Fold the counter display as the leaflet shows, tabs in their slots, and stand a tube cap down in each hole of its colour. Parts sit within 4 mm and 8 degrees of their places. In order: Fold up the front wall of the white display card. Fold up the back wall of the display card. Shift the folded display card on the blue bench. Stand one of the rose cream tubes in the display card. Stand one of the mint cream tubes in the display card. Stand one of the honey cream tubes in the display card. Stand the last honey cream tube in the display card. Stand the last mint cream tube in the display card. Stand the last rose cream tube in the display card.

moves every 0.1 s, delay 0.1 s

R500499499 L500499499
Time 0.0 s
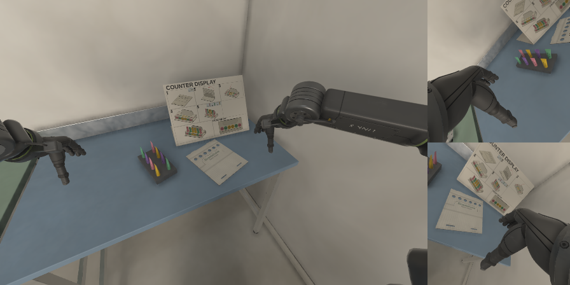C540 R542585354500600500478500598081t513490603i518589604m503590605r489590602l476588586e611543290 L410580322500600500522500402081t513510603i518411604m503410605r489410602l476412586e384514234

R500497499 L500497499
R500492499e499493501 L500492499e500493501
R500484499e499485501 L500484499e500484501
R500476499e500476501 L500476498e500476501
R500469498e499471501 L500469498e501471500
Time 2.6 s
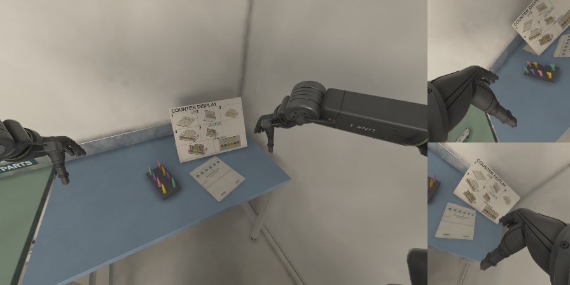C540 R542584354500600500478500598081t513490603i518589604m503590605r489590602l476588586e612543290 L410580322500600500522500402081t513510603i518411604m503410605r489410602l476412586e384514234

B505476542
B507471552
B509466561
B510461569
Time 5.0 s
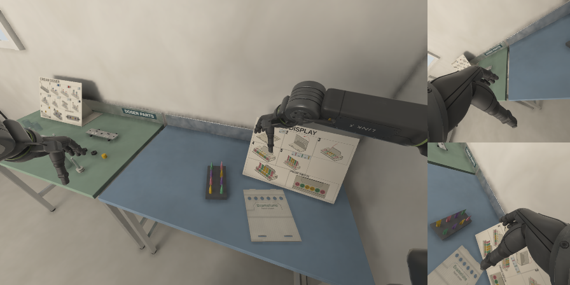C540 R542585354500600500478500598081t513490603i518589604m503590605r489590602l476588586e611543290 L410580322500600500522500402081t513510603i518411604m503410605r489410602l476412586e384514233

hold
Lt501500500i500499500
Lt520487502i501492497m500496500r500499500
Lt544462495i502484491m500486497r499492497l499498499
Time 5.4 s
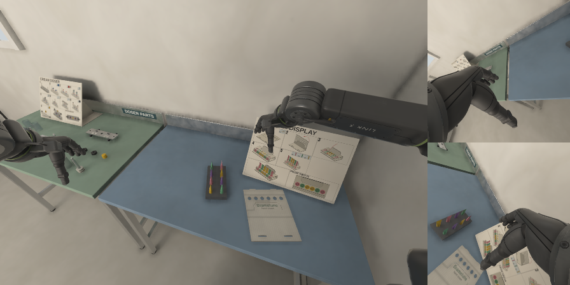C540 R542585354500600500478500598081t513490603i518589604m503590605r489590602l476588586e612543290 L410580322500600500522500402081t513510603i518411604m503410605r489410602l476412586e384514233

Lt550437479i504471480m500470488r498483492l496496497
Lt527424463i504473479m500471487r497479488l493490492
Lt496435463i503483485m500479487r497478485l491485485
Lm500491492r498487490l493488488
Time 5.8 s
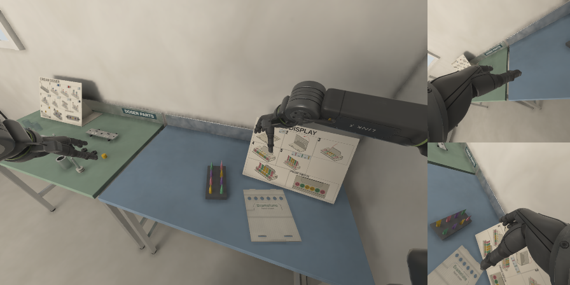C540 R542585354500600500478500598081t513490603i518589604m503590605r489590602l476588586e611543290 L410580322500600500522500402048t567442580i522383586m503380594r487391593l472407583e384514233

Lt485482489i501497496m500493493r499492493
Lt492492495i500497497r499496495
Lt495496498
Rr500497501
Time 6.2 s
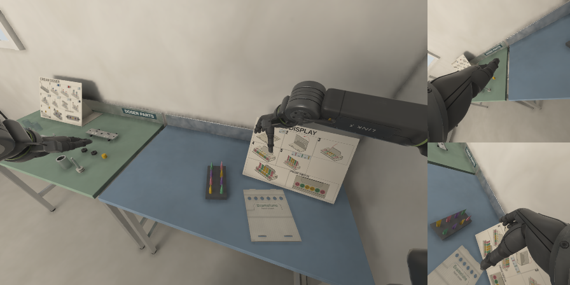C540 R542585354500600500478500598081t513490603i518589604m503590605r489590602l476588586e612543290 L410580322500600500522500402026t550414562i522380582m503371586r485380583l467399575e384514233

Ri501500500m501500500r500480500l501490505 Li500499498r500499499
Ri502500500r501451484l504464503 Lt500501500i500500499
Rm502500500r502449462l506447484 Li500501500
Rr502465456l505456462 Lt499500500
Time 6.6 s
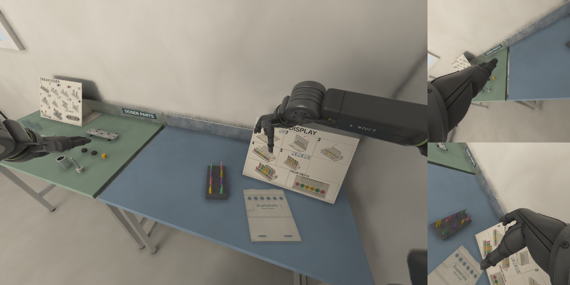C540 R542585354500600500478500598081t513490603i519589604m504590605r490555597l479565592e612543290 L410580322500600500522500402025t547413562i522379581m503371586r485378582l467399575e384514233

Rr501489470l502480462
Rr501499489
Rr500500498l500501493
Rr500501496l501500497
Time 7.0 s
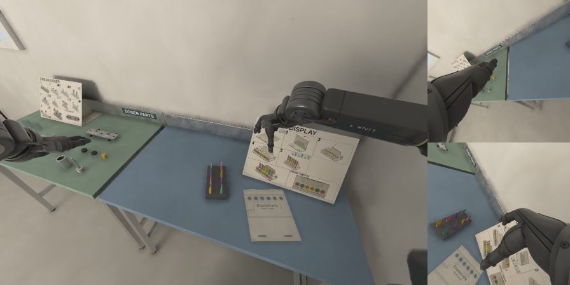C540 R542585354500600500479500598081t513489603i520589604m505590605r492533559l482533552e612543290 L410580322500600500522500402025t546413562i522380581m503371586r485378582l467399574e384514233

L497500498500499499500
Rr500500498l500500499 L490502495500496498500
Rr500500499 L480505491500493496500
L470510486500489493500l500498498
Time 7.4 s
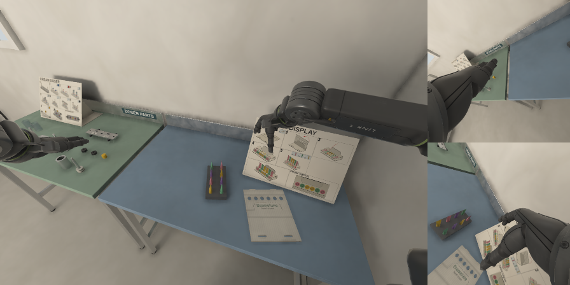C540 R542585354500600500478500598081t513489603i520589604m505590605r492534556l482533550e611543290 L408581322501600500524499403024t546413562i522380581m503371586r485378582l467399574e383515233

L462517481499485490500e485523476
L458525476499482487500l500498498e483531471
L458534471498480483500l500498498e483539468
L464546468497479479500l500498498
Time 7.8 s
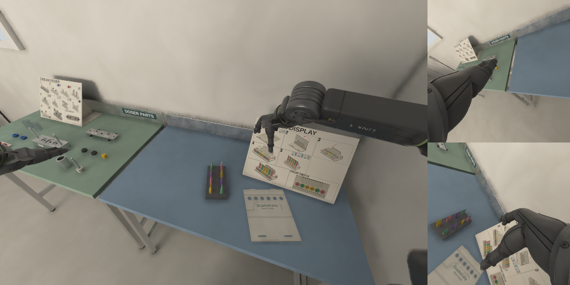C540 R542585354500600500478500598081t513489603i520589604m505590605r492534555l482533550e612543290 L397587316513599500540495408024t546413562i522380581m503371586r485378582l467397572e379522225

L474558466495479475500
L490571467493480472500e487573472
L512581472492483468500
Re499498501 L539587479490488465500l500501500e499590491
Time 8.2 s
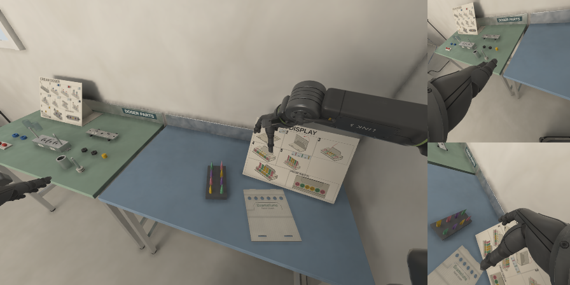C540 R542584354500600500478500598081t513489603i520589604m505590605r492534555l482533550e612543291 L390606306541591501556476421024t546413562i522380581m503371586r485378582l466395570e373542214

L568588486489494463500l500501501e508599503
L598582496489501463500l500501501e517603517
L623572504490509466500e527600533
L640558509492517471500e537593548
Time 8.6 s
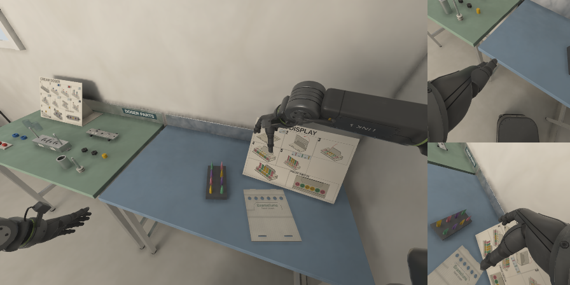C540 R542585354500600500479500598081t513489603i520589604m505590605r492534555l482533550e612543291 L413633302575566495544445429024t546413562i522380581m503371586r485378582l467396571e374572213

L649545511495525479500e547583561
L651533511501532489500e556570571
L648522510509538499500e564556578
L642513508516541508500e570540581
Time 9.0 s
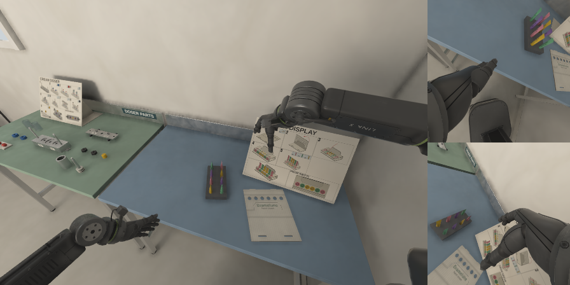C540 R542585354500600500479500598081t513489603i520589604m505590605r492534555l482533550e611543290 L460648304583547469509435425024t546413562i522380581m503371586r485378582l467397571e388601230

L633505504522543513500e575525581
L623497500527543517500e577511578
L612491497531541518500e577499571
L600487494533539519500e575489563
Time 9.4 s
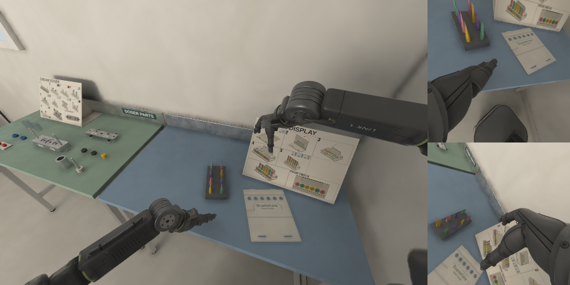C540 R542585354500600500479500598081t513489603i520589604m505590605r492534555l482533550e611542290 L503651305554566448477452415024t546413562i522380581m503371586r485378582l467397571e411612256

L587484493534536518500e572482554
L574483492533532518500e567477545
L562482492532529516500e560475536
L552483492530525514500e553475527
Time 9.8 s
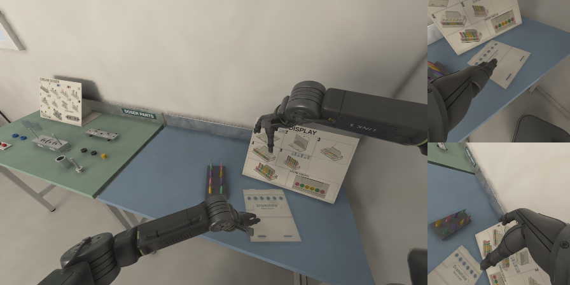C540 R542585354500600500479500598081t513489603i520589604m505590605r492534555l482533550e611542290 L530647303518591462449476417024t546413562i522380581m503371586r485378582l467397571e435607275

L542485493527521512500e545477520
L533487494522516509500e536480514
L523489495517512507500
L515492496511508504500
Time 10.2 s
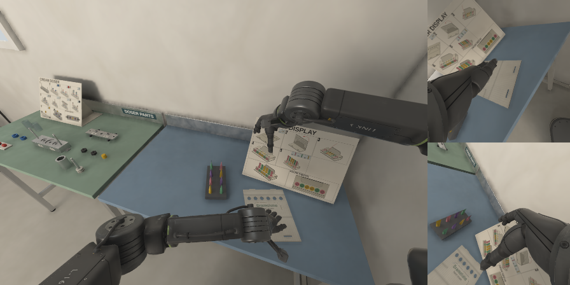C540 R541585354500600500479500598081t513489603i520589604m505590605r492534555l482533550e611542290 L544643302499599489433491426024t546413562i522380581m503371586r485378582l467397571e451599283

hold
hold
L500499499501500500500
hold
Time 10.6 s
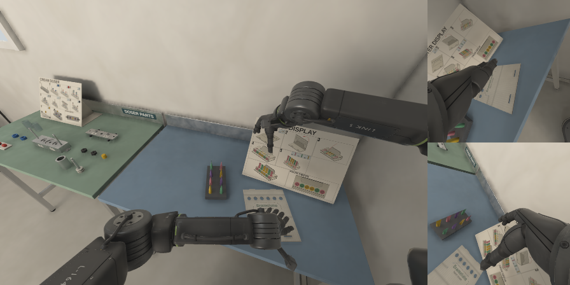C540 R541585354500600500478500598081t513489603i520589604m505590605r492534555l482533550e611542290 L546642302496600496429495430024t546413562i522380581m503371586r485378582l467397571e455597284

hold
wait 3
L498499497
hold
hold
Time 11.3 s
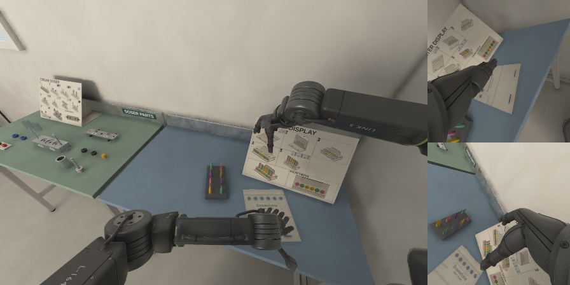C540 R542585354500600500479500598081t513489603i520589604m505590605r492534555l482533550e611543290 L546642301496600496429495429024t546413562i522380581m503371586r485378582l467397571e455597284

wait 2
L499499499
R495501497498501503500
R487503493495503510500
R476506488490506519500
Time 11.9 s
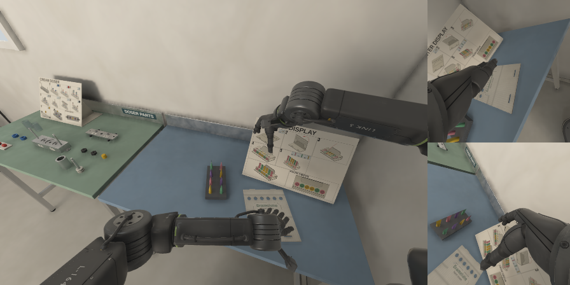C540 R541585354499600499479501598081t513489603i520589604m505590605r492534555l482533550e611543290 L546642301496600496429495429024t546413562i522380581m503371586r485378582l467397571e455597284

R464507483483510528500
R454505479476515538500e496504505
R445500476467522546500e497505505
R440491476458529554500e497507505
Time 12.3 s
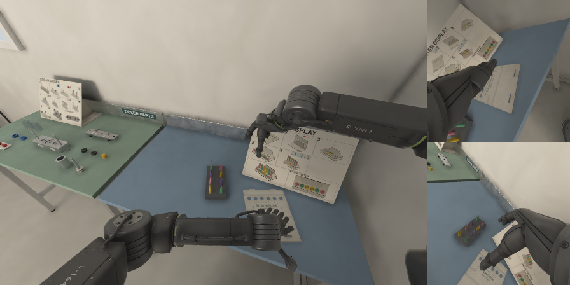C540 R531587349472595485487512598081t513489603i520589604m505590605r492534555l482533550e610544291 L546642301496600496429495429024t546413562i522380581m503371586r485378582l467397571e455597284

R439481481448536560500e495510507
R443470491438543564500e497512506
R453463507428550566500e495511507
R467462525418555568500e495513507
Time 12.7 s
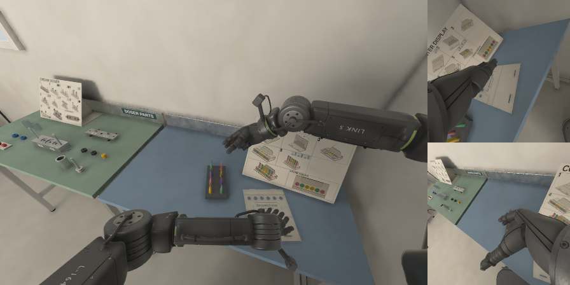C540 R509581342416543469499557582081t513489603i520589604m505590605r492534555l482533550e609546293 L546641301496600496429495429024t546413562i522380581m503371586r485378582l467397571e455597284

R485471544409559568500e495515507
R505488559402562569500
R525511568398564569500
R544538567398567568500
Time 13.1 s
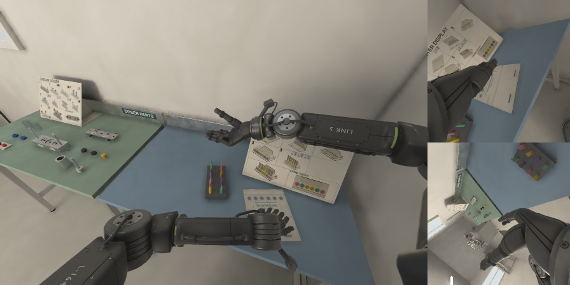C540 R501568356412465531466594509081t513489603i520589604m505590605r492534555l482533550e607550296 L546641301496600496429495429024t546413562i522380581m503371586r485378582l467397571e455597284

R560562557400569567500
R573579541405572565500e501514499
R579588521413574562500e504509496
R579589500421575558500e505508494
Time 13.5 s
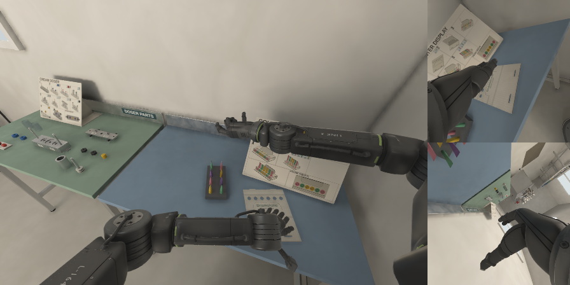C540 R521585378487508599405526485081t513489603i520589604m505590605r492534555l482533550e607556296 L546641301496600496429495429024t546413562i522380581m503371586r485378582l467397571e455597284

R572584482430575552500e505507494
R563576469439573545500e506506493
R553564461447569537500e505504494
R542552458455563529500e504503495
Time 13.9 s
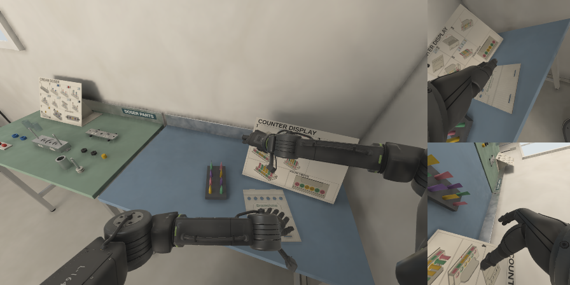C540 R546615375524584549423485563081t513489603i520589604m505590605r492534555l482533550e609558294 L546642301496600496429495429024t546413562i522380581m503371586r485378582l467397571e455597284

R533540460462555523500e505502494
R525529465470546517500e503503496
R517520472478535512500e502500498
R510512480485524507500e501500499
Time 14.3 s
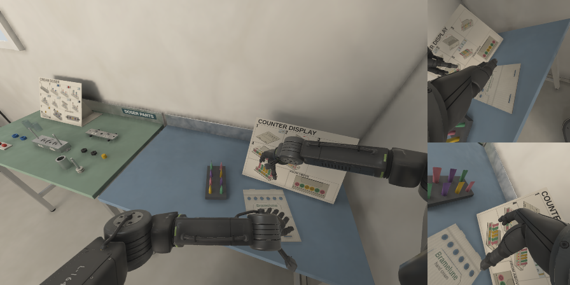C540 R558631361509599493480508598081t513489603i520589604m505590605r492534555l482533550e610559292 L546642301496600496429495429024t546413562i522380581m503371586r485378582l467397571e455597284

R505506489
hold
hold
hold
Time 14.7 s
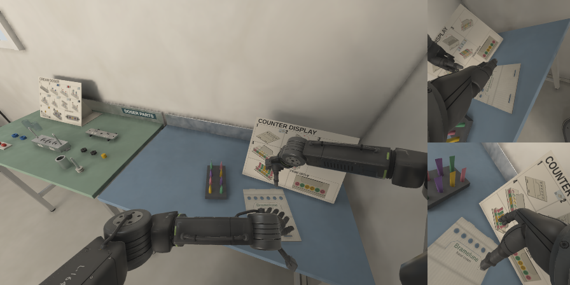C540 R560634356500598479500521598081t513489603i520589604m505590605r492534555l482533550e611558291 L546641301496600496429495429024t546413562i522380581m503371586r485378582l467397571e455597284

hold
R499499498
R499503499500500500500t500504501i500493501m500496500 L499504500
R499514500499500500500t500510501i500487501m500490500 L499516503e501508492
R499527502498500500500t500511501i500486501m500488500 L499530506e503520483
R499539503497500500500t500513500i500488500m500488500 L499542509e505529475
